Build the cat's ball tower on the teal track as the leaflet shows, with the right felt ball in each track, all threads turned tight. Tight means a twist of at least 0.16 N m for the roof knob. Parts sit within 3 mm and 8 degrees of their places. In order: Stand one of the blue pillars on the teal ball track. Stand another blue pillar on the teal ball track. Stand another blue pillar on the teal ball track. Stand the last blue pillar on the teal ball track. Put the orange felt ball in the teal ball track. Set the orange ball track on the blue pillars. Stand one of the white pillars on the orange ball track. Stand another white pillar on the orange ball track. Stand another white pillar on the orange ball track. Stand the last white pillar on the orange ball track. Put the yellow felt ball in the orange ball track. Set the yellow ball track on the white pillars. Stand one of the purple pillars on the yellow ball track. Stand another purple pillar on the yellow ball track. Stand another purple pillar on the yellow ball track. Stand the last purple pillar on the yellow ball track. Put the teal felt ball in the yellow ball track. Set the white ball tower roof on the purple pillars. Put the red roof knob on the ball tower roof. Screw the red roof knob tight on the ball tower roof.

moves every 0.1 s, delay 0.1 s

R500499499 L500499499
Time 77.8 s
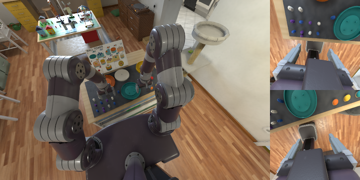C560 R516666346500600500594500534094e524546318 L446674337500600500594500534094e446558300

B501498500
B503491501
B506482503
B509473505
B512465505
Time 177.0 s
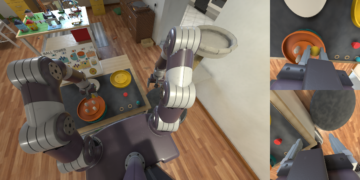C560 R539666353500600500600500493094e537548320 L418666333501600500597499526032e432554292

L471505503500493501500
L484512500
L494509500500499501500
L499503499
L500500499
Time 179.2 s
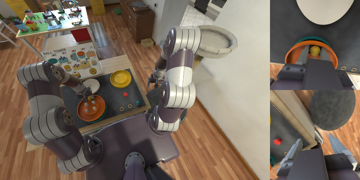C560 R539666353500600500600500493094e537548320 L407680333500600500594500534038e422565299

L500499499
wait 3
L500485499
L502472501500502500497
L512470506500511500500
L522477512500521500500
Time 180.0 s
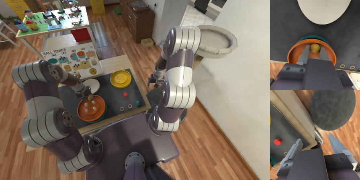C560 R539666353500600500600500493094e537548320 L408674333500600500594500533035e423561296

L528488517500527500500
L531498519500529500495
L532505519500530499500
L532508519500531499500
L532509519500530499500
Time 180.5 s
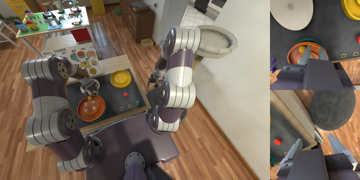C560 R539666353500600500600500493094e537548320 L422669342499600500599500486031e432559299

L533509519501530499495
L533510519501530499500
L533510520501530500500
L533510520501530500500
L534510520500530499500
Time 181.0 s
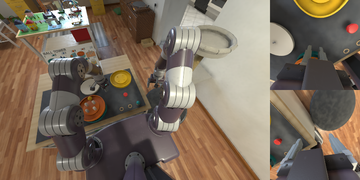C560 R539666353500600500600500493094e537548320 L439674353499600499577500436026e442567306

L534510520500530499500
L535510521501530499497
L534510521501529499500
L532510520501527499500
L526508516501523499500
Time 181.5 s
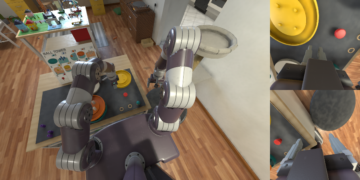C560 R539666353500600500600500493094e537548319 L458680365499600499532499405023e453577313

L520506512501517499500
L511503505501509499500
L503501501
hold
L499499499
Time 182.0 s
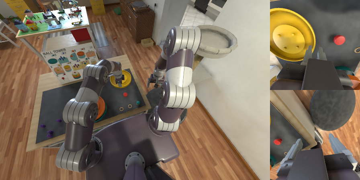C560 R539666353500600500600500493094e537548319 L467683370500600500506500400023e457584316

hold
hold
L498510499
L497520500
L497521499
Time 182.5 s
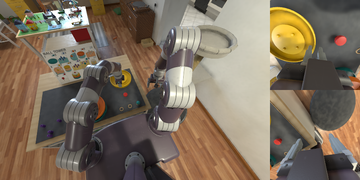C560 R539666353500600500600500493094e537548320 L466686370500600500507500400023e457585316

L499516499501500501500
L499511499
L500507499
L499504499
hold
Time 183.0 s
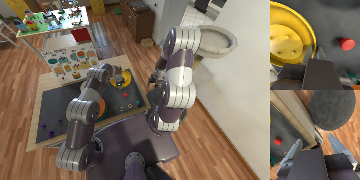C560 R539666353500600500600500493094e537548319 L466693370499600500507500400023e458591318

L499500499
L500499499500500499477
hold
hold
L499500499
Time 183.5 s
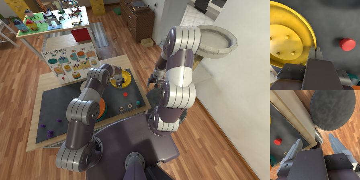C560 R539666353500600500600500493094e537548319 L466693370500600500507500400005e457592318

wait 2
L500484499
L499467498500499500500
L497456494501493500500
L493455486501486500500
L489461478500479500500
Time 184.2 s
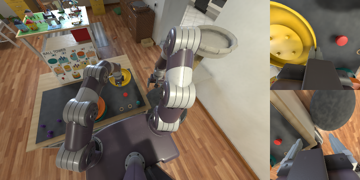C560 R539666353500600500600500493094e537548319 L466683369500600500511500401005e457583315

L486470472499476500500
L484479468500475500500
L483484465500475501500
L482486464499474501500
L483487465499474500500
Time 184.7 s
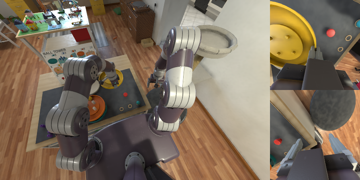C560 R539666353500600500600500493094e537548319 L459670357500600501547501412005e453564304

L483487465500475500500
L483488465500475501500
L483488466500475501500
L483488466500474501500
L483488466500474500500
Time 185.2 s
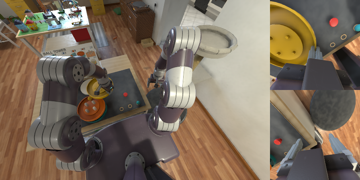C560 R539666353500600500600500493094e537548320 L451664339500600500582500443005e448553293

L483489467500474500500
L484491468500475501500
L485494469499476501500
L489502476499479501500e495494492
L493509485500483501500e497501503
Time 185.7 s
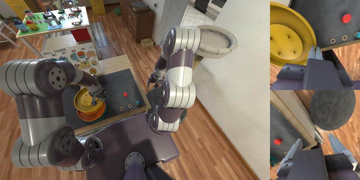C560 R539666353500600500600500493094e537548320 L441659321500600500600500491005e443545281

L496508493500491501500
L498502497500497501500
hold
hold
L500499499
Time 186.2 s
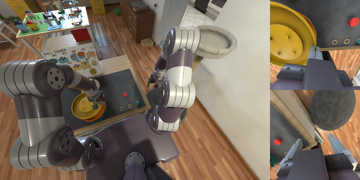C560 R539667353500600500600500493094e537548320 L439663317500600500600500507005e442546282

L500499499500500501500
hold
hold
hold
Re499503495 L500504500501500501500e501506499
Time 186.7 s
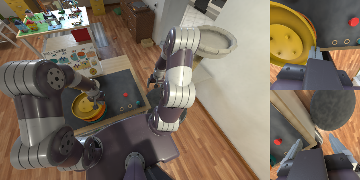C560 R539667353500600500600500493094e537548320 L439663317500600500600500507005e442546282

L500509500
L500509499
L500505500
L499504500500500501500
L499503499
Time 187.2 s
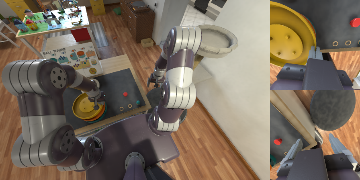C560 R539665353500600500600500493094e537547319 L440665318499600500600501507005e442547284

L500504498
L500504498
L499504499
L499504500
hold
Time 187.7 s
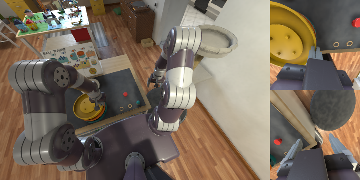C560 R539665353500600500600500493094e537547319 L440668318499600500600501507005e442549286

hold
hold
L500500498500500500511
L500499498
hold
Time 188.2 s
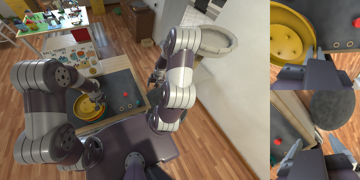C560 R539665353500600500600500493094e537547319 L440669318499600500600501507016e442550286

hold
hold
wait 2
L495487497
L488476493500499500503
L473478485500497500500
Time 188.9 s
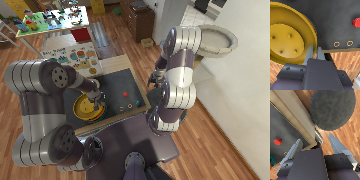C560 R539665353500600500600500493094e537548319 L438665317499600500600501507018e442548284

L460489476500495500503
L453496473500493500500
L452499473500492500503
L452500473499491501500
L452501472499491501500
